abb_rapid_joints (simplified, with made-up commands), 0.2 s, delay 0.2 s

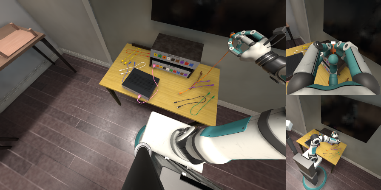R joints 32 5 118 94 77 12, 602 -52 1318, 71 70 -7, 46 -53 -71, 19, tips 0 -17 147, 16 -5 147, 11 10 145, 12 -17 93, -14 -7 145. Torso joints 714. Base. Camera -2 209 1637, 39 16 -91, 37 -93 0
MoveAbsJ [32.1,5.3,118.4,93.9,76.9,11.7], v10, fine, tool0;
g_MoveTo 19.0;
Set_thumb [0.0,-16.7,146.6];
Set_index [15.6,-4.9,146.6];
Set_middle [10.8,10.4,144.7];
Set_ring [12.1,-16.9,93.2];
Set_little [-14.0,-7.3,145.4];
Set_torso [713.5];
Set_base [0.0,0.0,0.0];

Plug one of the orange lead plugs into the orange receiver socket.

MoveAbsJ [32.8,4.6,114.9,105.3,76.9,16.7], v300, fine, tool0;
g_MoveTo 4.3;
Set_thumb [0.0,-16.6,146.5];
Set_index [15.5,-4.8,146.7];
Set_middle [-1.0,0.5,135.8];
Set_ring [12.0,-16.7,93.6];
Set_little [-0.5,0.4,137.0];
